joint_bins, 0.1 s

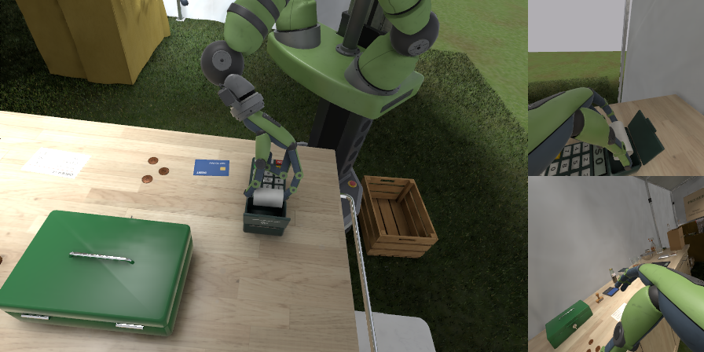R joints -13 5 -12 132 -31 -27 59, 611 -149 295, 43 71 -55, 90 -35 25, 118, tips 15 -28 141, 23 110 144, 6 110 144. L joints -37 53 -44 93 144 -64 -7, 662 332 98, 38 38 -84, 71 -71 0, 37, tips 15 -5 146, 15 -77 144, 7 -36 66. Torso joints 518. Camera 944 582 563, -49 -45 -75, -75 65 9

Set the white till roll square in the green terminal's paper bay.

128 128 128 128 128 128 128 255 128 128 128 128 128 128 128 128 128 130 130 129 127 128 129 129 46 128 128 128 128 128 128 128 128 128 128
